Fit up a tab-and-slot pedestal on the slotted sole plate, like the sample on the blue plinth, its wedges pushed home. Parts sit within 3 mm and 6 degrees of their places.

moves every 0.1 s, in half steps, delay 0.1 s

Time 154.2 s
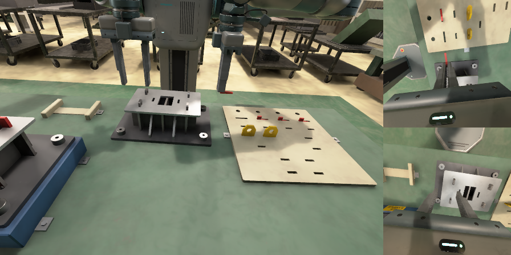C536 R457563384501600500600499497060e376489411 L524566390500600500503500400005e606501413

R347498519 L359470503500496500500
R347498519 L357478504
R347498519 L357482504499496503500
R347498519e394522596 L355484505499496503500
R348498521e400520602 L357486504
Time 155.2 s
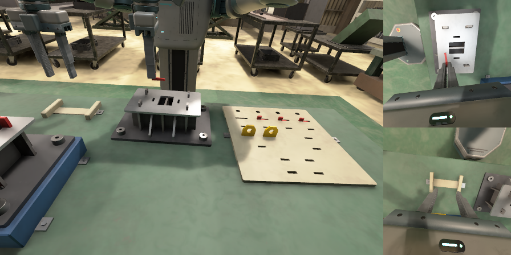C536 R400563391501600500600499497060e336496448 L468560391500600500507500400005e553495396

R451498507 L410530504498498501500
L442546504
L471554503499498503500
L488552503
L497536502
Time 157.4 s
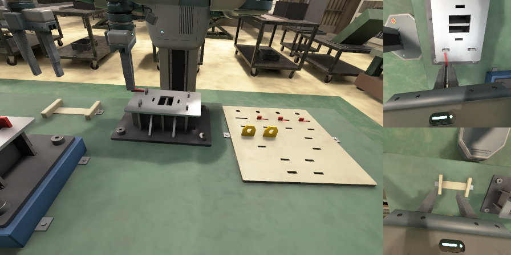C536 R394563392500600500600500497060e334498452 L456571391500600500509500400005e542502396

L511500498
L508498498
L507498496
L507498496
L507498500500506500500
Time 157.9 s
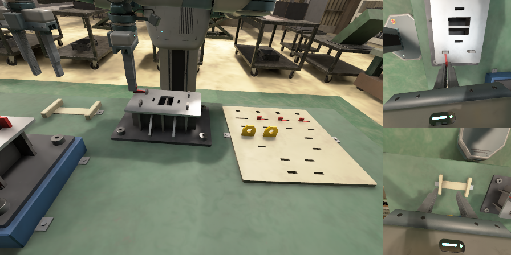C536 R393563392500600500600500497060e333498452 L458571391499600500509500400005e543502395

L507498505498514501500
L511498507498520501500
L513500511497522499500
L514500508499516498500
hold
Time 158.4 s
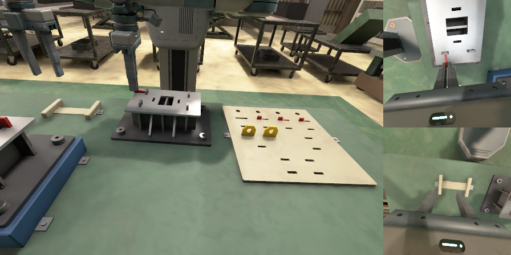C536 R394563392500600500600500497060e334498452 L459572392499600500499500400005e545502395

hold
L506498503
hold
hold
L517498502
L529500502
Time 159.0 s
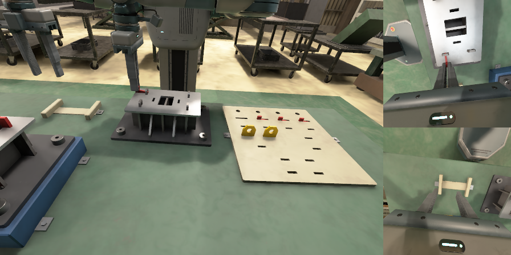C536 R394563392500600500600500497060e334498452 L460572392499600500497500400005e545502395

L536500502
L536500502
L529500502
L522498501
hold
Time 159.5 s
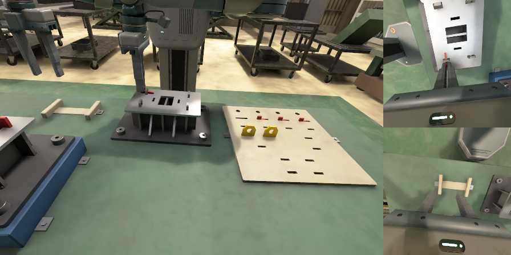C536 R394563392500600500600500497060e334498452 L465572392499600500497500400005e550503395

hold
L508498502
L504498502e491492501
hold
hold
hold
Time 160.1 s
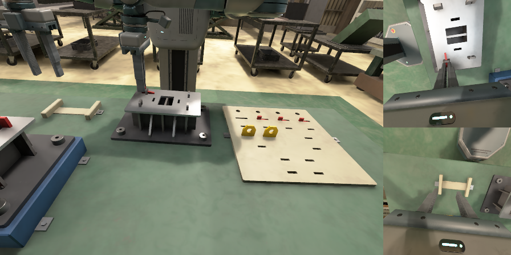C536 R394563392500600500600500497060e334498452 L465572392499600500497500400005e550502395

L504498502
hold
hold
L504498502500500500513
hold
hold
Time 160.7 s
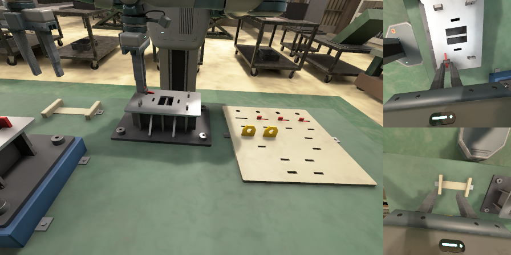C536 R394563392500600500600500497060e334498452 L465572392499600500497500400018e550502395

hold
L504488502
L505470501
L524458502
L555456503
L591466501500500500510
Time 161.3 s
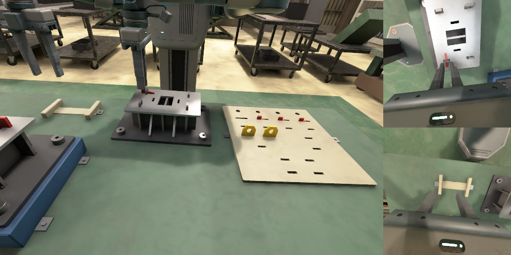C536 R394563392500600500600500497060e334498452 L467567392499600500497500400018e553499396

L620478500500498500500
L639490500
L646498501e633502530
L647504503e635502537
L647508503501498497500e633508543
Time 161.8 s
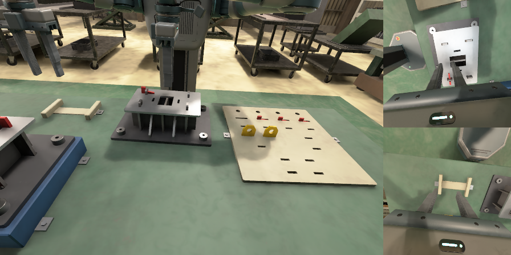C536 R394563392500600500600500497060e333498452 L492565391499600500498500400028e578498400

L647510503e630514549
L649512502e630520557
L649512502e628518565
L649512502500498500500e623516572
L649514502e617516578
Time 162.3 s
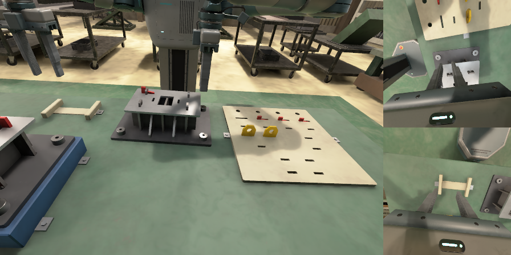C536 R394563392500600500600500497060e333497452 L521568391499600500499500400028e604501411

L646518501e616518585
L646524501
L644530502500498500500
L642542501
L634556501501498497500
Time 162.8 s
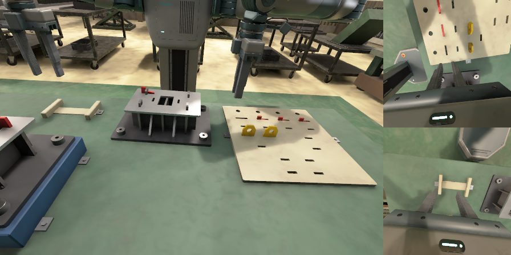C536 R394563392500600500600500497060e333497452 L549573390499600500500500400028e625506429

L617574502501498497500
L593590501
L564592502
L536580502e513530518
L515558503
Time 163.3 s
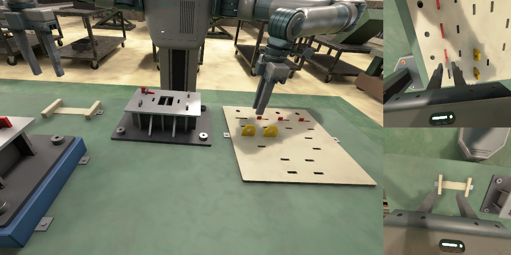C536 R394563392500600500600500497060e333498452 L566589390500600501500501400028e635514440

L505534501
hold
hold
hold
hold
hold
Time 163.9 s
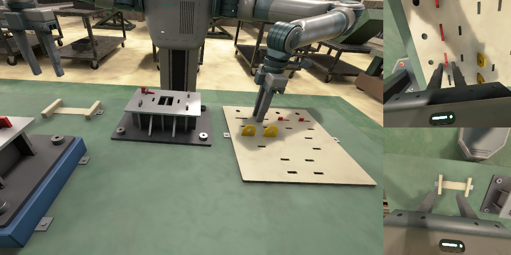C536 R394563392500600500600500497060e333498452 L567593390500600500501500400028e635515440

hold
hold
L498498501
hold
hold
hold
L501498502500500500472
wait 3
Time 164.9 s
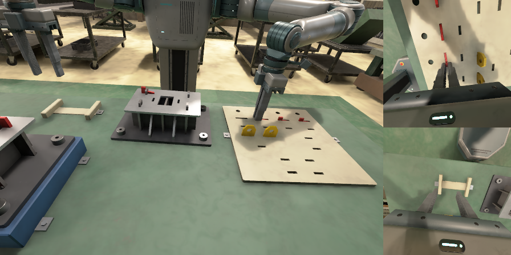C536 R394563392500600500600500497060e333498452 L567593390500600500500500400005e635515440

L499494503
L498468501
L493438500
L473404497
L448388493500498500500
